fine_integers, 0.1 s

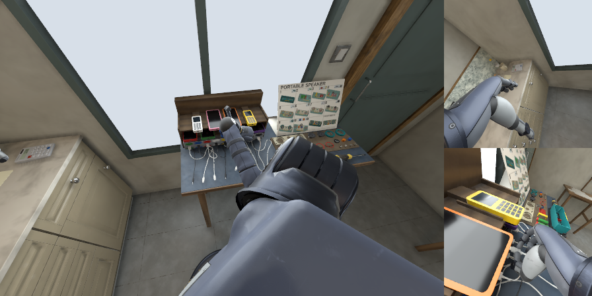R 365 -610 76, 22 -26 -94, -69 -72 4, 1, tips 19 35 106, 18 57 108, 7 45 62, -10 43 56, -22 42 51. L 607 60 454, 0 0 -100, -100 0 0, 96, tips 15 12 123, 21 -106 124, 4 -106 125, -13 -107 122, -28 -104 102. Base. Head -53 50. Camera 97 -61 691, 39 -51 -76, -79 -61 0
36469,-61032,7621,27328,-10908,4629,126,1859,3473,10574,1839,5709,10815,666,4490,6249,-1009,4311,5553,-2194,4168,5086,60738,6040,45424,22216,-22209,2,9600,1505,1197,12309,2111,-10564,12424,399,-10617,12530,-1255,-10692,12154,-2815,-10436,10223,0,0,0,-9173,8679

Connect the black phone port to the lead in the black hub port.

36744,-61218,7603,27327,-10902,4632,0,1920,4005,10305,1949,5114,10532,667,4441,6289,-1039,4255,5573,-2152,4158,5107,60805,5992,45392,22215,-22209,-6,9600,1504,1196,12309,2111,-10564,12424,399,-10617,12530,-1256,-10692,12154,-2816,-10435,10223,18,-3,0,-9168,8679
